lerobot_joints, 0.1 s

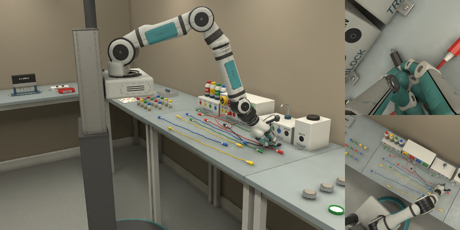R joints 20 64 97 -26 -22 -167, 695 -186 14, 64 -6 -77, -76 7 -64, 19, tips 0 30 93, 9 -3 148, -4 -9 129, 7 -12 111, -10 -3 148. Torso joints 767. Base. Camera -124 -1477 578, 25 93 -27, 96 -27 -3
{"j1.pos": 20.0, "j2.pos": 63.5, "j3.pos": 97.4, "j4.pos": -25.7, "j5.pos": -22.1, "j6.pos": -167.5, "grip.pos": 12, "thumb_x.pos": 0.0, "thumb_y.pos": 29.8, "thumb_z.pos": 93.5, "index_x.pos": 8.5, "index_y.pos": -2.7, "index_z.pos": 147.7, "middle_x.pos": -3.6, "middle_y.pos": -8.5, "middle_z.pos": 129.1, "ring_x.pos": 7.0, "ring_y.pos": -12.3, "ring_z.pos": 111.1, "little_x.pos": -10.2, "little_y.pos": -2.9, "little_z.pos": 148.3, "t1.pos": 767.0, "forward.pos": 0.0, "left.pos": 0.0, "turn_left.pos": 0.0}

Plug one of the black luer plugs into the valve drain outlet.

{"j1.pos": 19.9, "j2.pos": 63.5, "j3.pos": 97.3, "j4.pos": -25.7, "j5.pos": -22.0, "j6.pos": -167.4, "grip.pos": 15, "thumb_x.pos": 0.0, "thumb_y.pos": 27.7, "thumb_z.pos": 99.3, "index_x.pos": 6.3, "index_y.pos": -2.6, "index_z.pos": 145.7, "middle_x.pos": -8.6, "middle_y.pos": -12.2, "middle_z.pos": 122.7, "ring_x.pos": 10.2, "ring_y.pos": -14.5, "ring_z.pos": 104.1, "little_x.pos": -2.2, "little_y.pos": -1.9, "little_z.pos": 144.3, "t1.pos": 766.9, "forward.pos": 0.1, "left.pos": 0.0, "turn_left.pos": 0.0}
